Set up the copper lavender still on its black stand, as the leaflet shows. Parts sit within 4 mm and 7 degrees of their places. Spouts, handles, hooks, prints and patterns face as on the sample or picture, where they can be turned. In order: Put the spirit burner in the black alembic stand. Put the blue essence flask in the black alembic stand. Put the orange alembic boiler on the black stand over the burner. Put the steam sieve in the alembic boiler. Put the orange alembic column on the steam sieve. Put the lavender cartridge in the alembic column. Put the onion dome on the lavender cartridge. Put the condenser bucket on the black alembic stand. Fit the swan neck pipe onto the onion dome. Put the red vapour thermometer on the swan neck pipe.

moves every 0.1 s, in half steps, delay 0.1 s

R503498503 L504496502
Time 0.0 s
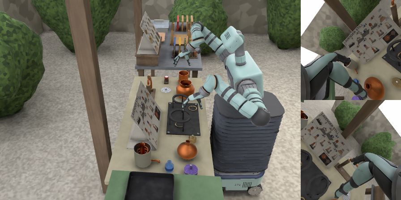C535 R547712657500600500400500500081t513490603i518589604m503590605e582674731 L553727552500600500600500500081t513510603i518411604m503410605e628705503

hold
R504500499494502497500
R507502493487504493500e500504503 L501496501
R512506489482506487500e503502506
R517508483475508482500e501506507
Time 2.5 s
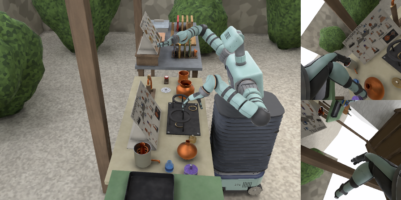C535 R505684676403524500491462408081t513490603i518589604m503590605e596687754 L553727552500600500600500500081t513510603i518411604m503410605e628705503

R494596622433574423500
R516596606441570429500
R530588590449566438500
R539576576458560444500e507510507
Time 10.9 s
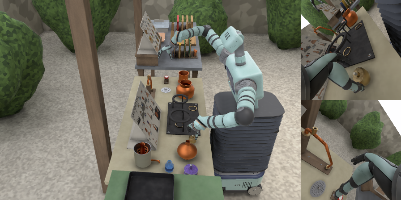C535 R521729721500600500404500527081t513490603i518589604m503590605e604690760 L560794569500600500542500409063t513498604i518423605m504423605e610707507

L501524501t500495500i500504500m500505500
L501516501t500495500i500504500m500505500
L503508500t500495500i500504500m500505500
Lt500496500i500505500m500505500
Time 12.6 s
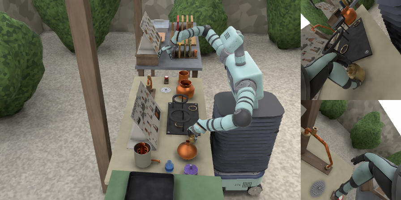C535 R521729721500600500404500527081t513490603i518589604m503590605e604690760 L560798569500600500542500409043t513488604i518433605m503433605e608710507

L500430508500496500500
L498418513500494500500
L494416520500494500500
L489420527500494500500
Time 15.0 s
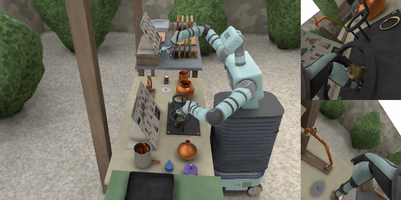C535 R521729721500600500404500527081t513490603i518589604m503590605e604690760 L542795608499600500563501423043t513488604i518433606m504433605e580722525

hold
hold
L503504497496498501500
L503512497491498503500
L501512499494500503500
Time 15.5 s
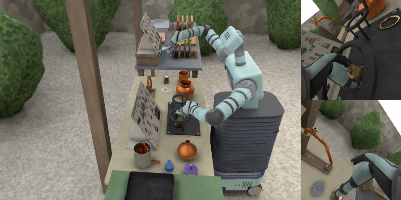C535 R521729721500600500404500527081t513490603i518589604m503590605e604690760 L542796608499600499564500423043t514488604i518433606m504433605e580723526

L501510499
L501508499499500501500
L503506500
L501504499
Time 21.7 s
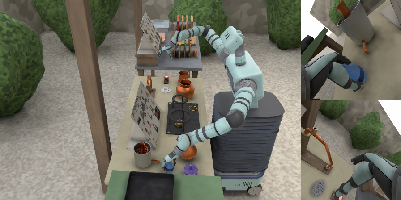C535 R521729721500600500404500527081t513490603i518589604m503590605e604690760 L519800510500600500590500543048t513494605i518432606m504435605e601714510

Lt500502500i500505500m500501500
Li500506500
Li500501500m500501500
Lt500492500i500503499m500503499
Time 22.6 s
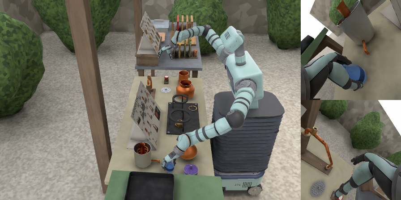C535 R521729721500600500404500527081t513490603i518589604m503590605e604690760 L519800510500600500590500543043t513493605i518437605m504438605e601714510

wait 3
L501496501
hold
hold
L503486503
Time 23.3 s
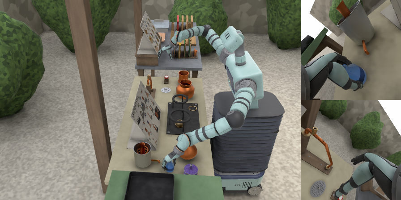C535 R521729721500600500404500527081t513490603i518589604m503590605e604690760 L519800510500600500590500543043t513493605i518438605m503438605e601714510

L503478506500502500500
L502472517499504501500
L506468536500506500500
L507464557500512500500
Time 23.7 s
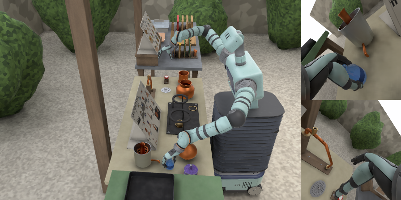C535 R521729721500600500404500527081t513490603i518589604m503590605e604690760 L519796513500600500591500541043t513493605i518438605m503438605e602712509

L507460577500516500500
L509460591500520500500t499483498m500506499
L510458598500524500500
L512460599501526499500
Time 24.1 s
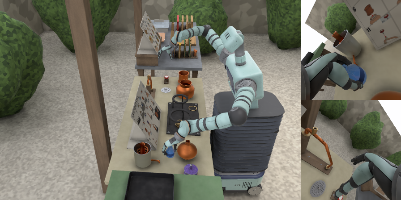C535 R521729721500600500404500527081t513490603i518589604m503590605e604690760 L520787530499600499596501528043t513493605i517438605m503438605e603708509

L513460601501528499500
L519462601500530500500
L523462600501530501500e478488512
L529464597503532500500
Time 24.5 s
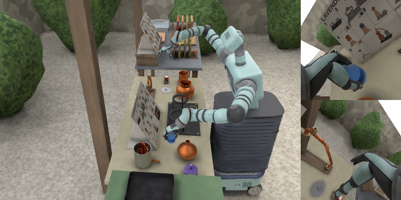C535 R521729721500600500404500527081t513490603i518589604m503590605e604690760 L523779553499600499600501506043t512493604i517438605m503438605e601706510

L532464597501534499500
L534462594501534499500
L539464593501536499500
L540466592500536500500
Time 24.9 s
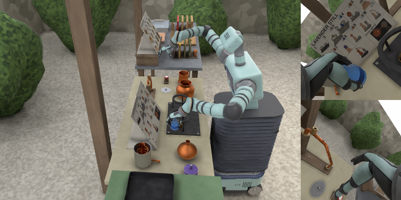C535 R521729721500600500404500527081t513490603i518589604m503590605e604691760 L530772574499600500598500481043t512493604i517438605m503438605e598704513

L542468590500534500500
L543468589501536499500t502483498m501507498
L545468585501536499500
L546468583503534500500e464490532
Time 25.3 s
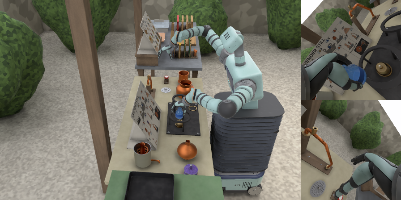C535 R521729721500600500404500527081t513490603i518589604m503590605e604691760 L539765594499600500589500454043t512493604i517438605m503438605e591703517

L547470585503534500500e461488534
L549470586500536500500e457486541
L550470588500536500500
L552474589501534499500
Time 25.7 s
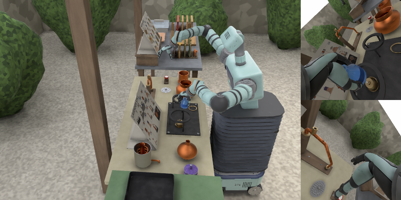C535 R521729721500600500404500527081t513490603i518589604m503590605e604690760 L550759613499600500573501432043t513493604i517438605m504438605e583700524

L552478589501534499500
L550482585500532500500
L548488579501530501500
L542496573503526500500
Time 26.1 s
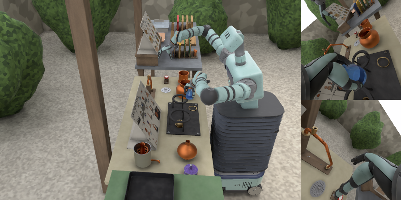C535 R521729721500600500404500527081t513490603i518589604m503590605e604690760 L561755633499600500554500416043t513493604i518438605m504438605e572698538

L538504566501522499500
L531512556501518499500
L526520547503516500500
L522530537501514501500
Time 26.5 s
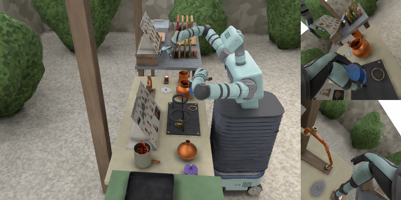C535 R521729722500600500404500527081t513490603i518589604m503590605e604690760 L568757647500600500540500408043t513493604i518438605m504438605e564699552

L518538527500514500500
L512548522500514500500
L508560514501514501500
L505570511503516500500
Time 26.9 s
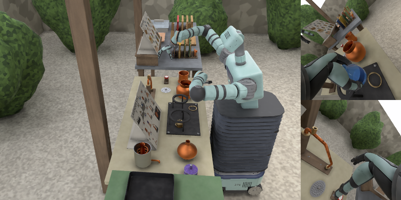C535 R521729722500600500404500527081t513490603i518589604m503590605e604690760 L571768654500600500529500404043t513493604i518438605m504438605e561708560

L504576513501516499500
L505568511500512500500
L506554506501510501500
L504538502501506501500
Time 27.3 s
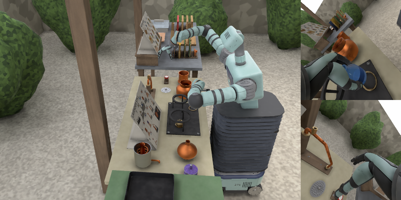C535 R521729722500600500404500527081t513490603i518589604m503590605e604690760 L572784657500600501519501402043t513493604i518438605m504438605e560722563

L503522500
L501508499
L501500499500500500500
hold
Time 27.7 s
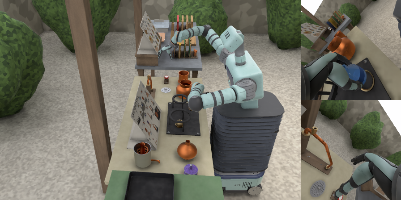C535 R521729722500600500404500527081t513490603i518589604m503590605e604690760 L572789657500600501517501401043t513493604i518438605m504438605e561727564

hold
hold
hold
L502496496
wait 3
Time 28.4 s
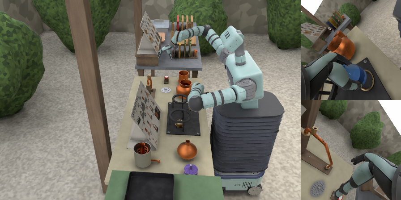C535 R521729722500600500404500527081t513490603i518589604m503590605e604690760 L572789657500600501517501401043t513493604i517438605m504438605e561727563

L500510497500500503500
L500520494498500504500
L502524496
L500526497
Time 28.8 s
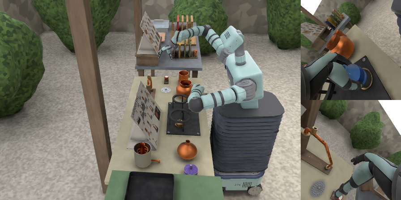C535 R521729722500600500404500527081t513490603i518589604m503590605e604690760 L571792656498600500517500401043t513493604i517438605m504438605e561729563

L501522499
L503516497
L503510497500500503500
L501508499
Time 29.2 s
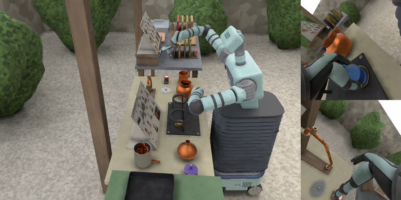C535 R521729722500600500404500527081t513490603i518589604m503590605e604690760 L571797656498600500517500401043t513493604i518438605m504438605e562733563

L501504499500500500500
hold
hold
hold
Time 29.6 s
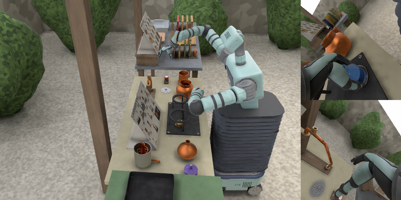C535 R521729722500600500404500527081t513490603i518589604m503590605e604690760 L571798656497600500517500401043t513493604i518438605m504438605e562734564

L501498499t500492500i500505499m500504499
L501496499t499500500i500501500m500501500
Lt500501500i500499500m500499500
L503492497t500501500i500498500m500498500
L503478497t500501500i500498500m500497500
L501462499t500502500i500497500m500497500
L501442499t500507500i500489500m500488500e489448500
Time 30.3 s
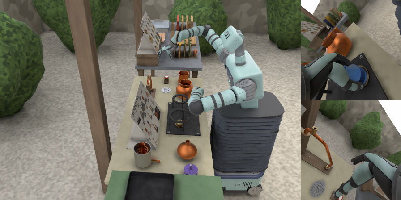C535 R521729722500600500404500527081t513490603i518589604m503590605e604690760 L571796656497600500517500401048t513496604i518435605m503436605e562733563

L501424499t500505500i500489500
L501414499t499502500m500491500
L501412499t499498500
L503424497
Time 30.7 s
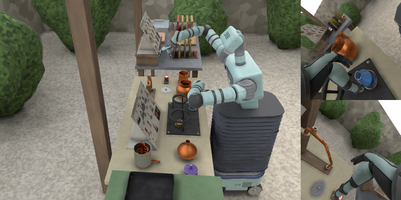C535 R521729722500600500404500527081t513490603i518589604m503590605e604690760 L571781656497600500517500401063t513500604i518425605m503425605e560719563

L504438499
L501456499t500499500
L501472499
L501486499
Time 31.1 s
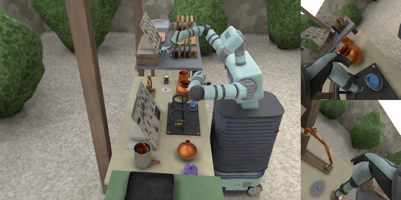C535 R521729722500600500404500527081t513490603i518589604m503590605e604690760 L571767656497600500517500401062t513499604i518424605m503423605e560708563

hold
hold
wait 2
B499501500
B495508496
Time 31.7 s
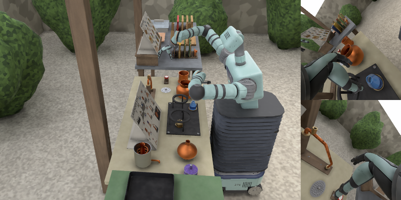C535 R521729722500600500404500527081t513490603i518589604m503590605e604690760 L571766656497600500517500401062t513498604i518424605m503423605e560707563

B489521490
B482533485
B477541482
B476543480
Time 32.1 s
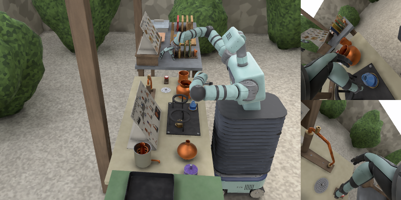C535 R527730718501600500404501529081t513490603i518589604m503590605e612690753 L576766651498600499514500401062t513498604i518424605m503423605e563707556

B479538482
B484528487
B492514494
hold
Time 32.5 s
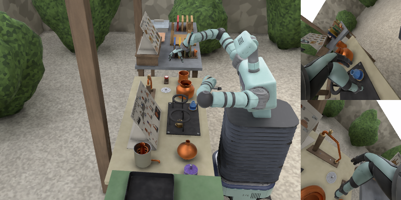C535 R542728706500600501406500534081t513490603i518589604m503590605e627690738 L587766637497600501509501400062t513498604i518424605m503423605e568707546

hold
hold
hold
hold
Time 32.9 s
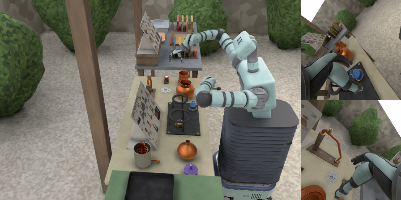C535 R541730708501600500406501535081t513490603i518589604m503590605e628690738 L586766638498600500509500400062t513498604i518424605m503423605e568707545

hold
hold
hold
hold
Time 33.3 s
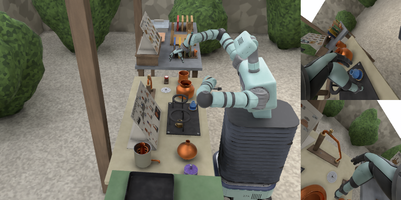C535 R542729706500600500406500534081t513490603i518589604m503590605e628690738 L587766637497600500509500400062t513498604i518424605m503423605e568707545

hold
R502506496e490520501 L503506497e496516498
R500526497e483550505 L500524497e489538500
R497542500500500497500e479572509 L499540499500500497500e482556501
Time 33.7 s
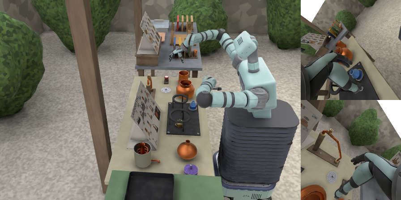C535 R542730706500600500406500535081t513490603i518589604m503590605e628692738 L587767637497600500509500400062t513498604i518424605m503423605e568708545

R497544500e481576509 L499542499e479562504
R501534499e484572510 L501534499e477556505
R507514496e487558507 L504518499500500503500e483538505
R509494497500500503500e493530504 L506500497
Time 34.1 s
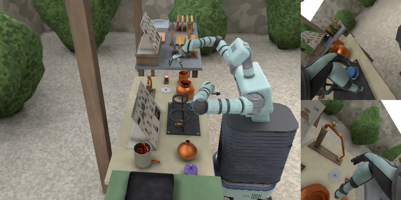C535 R541741707502600500406502534081t513490603i518589604m503590605e624708740 L586777638499600500509500400062t513498604i518424605m503423605e563721546

R509488497e496510501
hold
hold
hold
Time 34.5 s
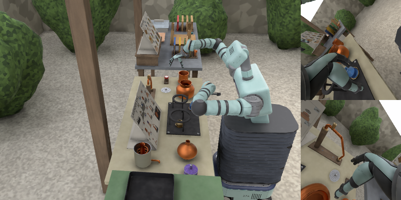C535 R542740707500600500406500534081t513490603i518589604m503590605e624711741 L587777637497600500509500400062t513498604i518424605m503423605e562722546

L495492513503498500500t500496500i500503500m500503500
L491484531507496502500t500491500i500509500m500508500
L486476549511494503500t500487500i500513500m500512500
L479468565514490503500t500488500i500512500m500512500
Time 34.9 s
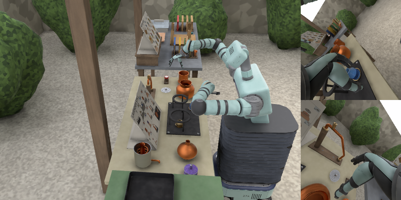C535 R542740707501600500406501534081t513490603i518589604m503590605e624711741 L585775641497600502510502401056t513495604i518427605m503426605e562722549

L474462577518486505500t500499500i500501500m500502500
L471460583525484506500t500495500i500503500m500501500
L471460586528482506500t499500500m500503500
L471460586528480506500t500496500i500505500m500506500
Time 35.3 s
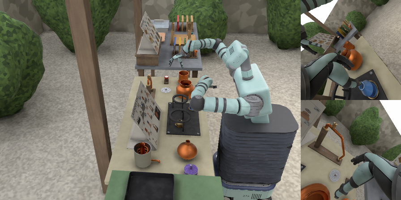C535 R542740707500600500406500534081t513490603i518589604m503590605e624711741 L579768658493599515519516403039t513487605i518435605m503434606e562723559

L471460586530480508500t500499500i500501500m500502500
L471460586528482506500t501493499i500504499m500502499
L473466581524486505500t500498500i500501500m500501500
L477470572520488506500t500497500i500502500m500502500
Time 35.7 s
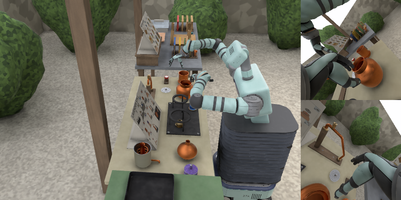C535 R542740707500600500406500534081t513490603i518589604m503590605e624711741 L572760679486593533532536412031t513483604i518440605m503439605e563728572

L482476556515490505500t500493498i500505499m500504499
L485484542511494503500t500498500i500501500m500501500
L491496525507496502500t500501500i500498500
L497504511504498502500t500504501i500497501
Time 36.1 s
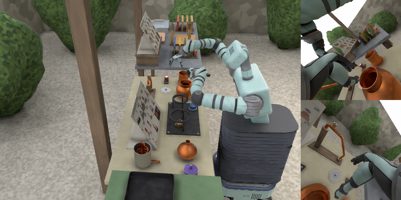C535 R542740707500600500406500534081t513490603i518589604m503590605e624711741 L567755692482589542536545419022t513477603i518444604m503442605e567731583

L500504503m500499500
hold
hold
hold
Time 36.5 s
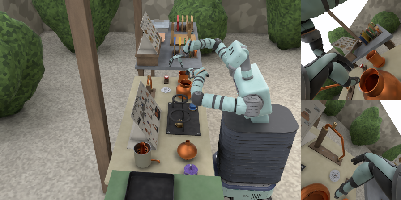C535 R542740707500600500406500534081t513490603i518589604m503590605e624711741 L566756694481588543537547420028t513481604i518440605m503441605e567733584

L503510497e499502501
L503526497
L503542497
L503552497
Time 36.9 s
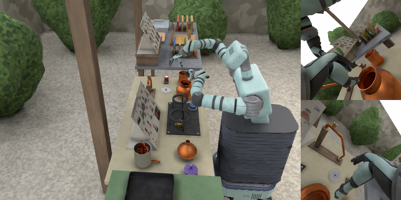C535 R542740707500600500406501534081t513490603i518589604m503590605e624712741 L566761694481588543537547420028t513481604i518441605m503440605e567734584

L503558497500500503500
L503558497
L503548497500500500500
L501536499
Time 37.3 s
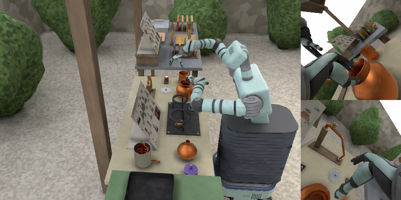C535 R542740707500600500406500534081t513490603i518589604m503590605e624712741 L566774694480588543536547420028t513481604i518441605m503440605e569744584

L501524499e504512502
L503512497
L503504497
hold
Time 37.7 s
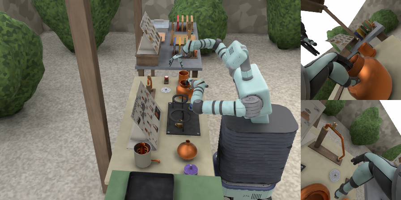C535 R542740707500600500406500534081t513490603i518589604m503590605e624712741 L566779694480588543536547420028t513481604i518441605m503440605e569748583

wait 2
Lt500495500i500505500m500505500
hold
Lt500495500i500506500m500505500
Lt500496500i500506500m500505500
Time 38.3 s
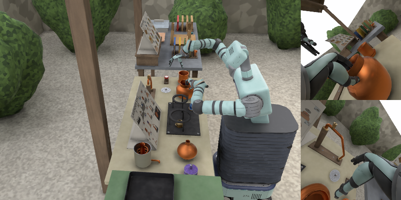C535 R542740707500600500406501534081t513490603i518589604m503590605e624712741 L567779694480588543537547420022t513478604i518444606m503444605e570748583

Lt500496500i500506500m500505500
Lt500496500i500506500m500505500
Lt500495500i500506500m500505500
Lt500495500i500506500m500505500
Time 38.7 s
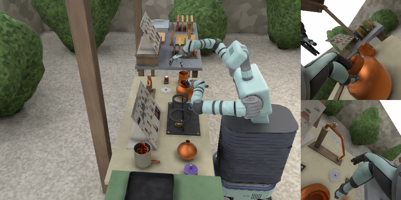C535 R542740707500600500406500534081t513490603i518589604m503590605e624712741 L567779694480588543537547420012t513475605i518451606m503449605e569748583

Lt500494500i500506500m500505500
Lt500494499i500502499m500505500
Lt500493500m500501500
Lt500492499
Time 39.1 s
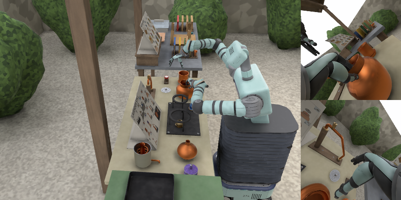C535 R542740707500600500406500534081t513490603i518589604m503590605e624712741 L567779694480588543537547420005t513472605i518453607m503454606e569748583

Lt500492499
Lt501489496i499507498m500506498
Lt503474488i498518492m501512494
Lt505462476i497527485m501516491
Lt506460473i497528483m501516490
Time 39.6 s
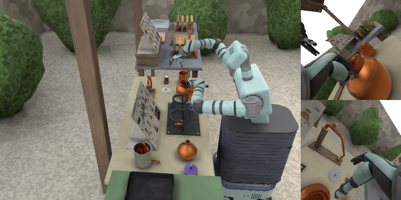C535 R542740707500600500406500534081t513490603i518589604m503590605e624712741 L567779694480588542537547420000t513468605i518456605m504455606e569748583

Lm500516490
Lt505462474m501517490
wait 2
L499496501500500500500
L497494506496500498500
L496490510492500497500
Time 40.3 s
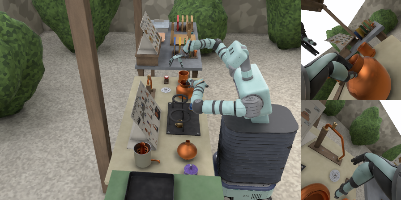C535 R542740707500600500406500534081t513490603i518589604m503590605e624712741 L567779694481589542537546419000t513467604i518456605m503456606e569747584

L493484515487500495500
L490474521483500494500
L491468525480500491500
L491460522480500491500
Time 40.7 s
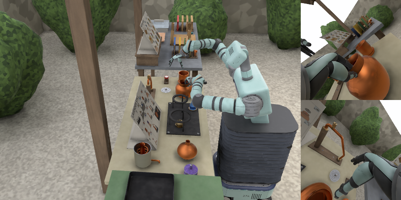C535 R542741707501600500406501534081t513490603i518589604m503590605e624712741 L565777698485594532539535415000t513467604i518457605m503456606e570739590

L491456517482500492500
L493452504486500494500
L493448490492500497500
L494444470496502498500
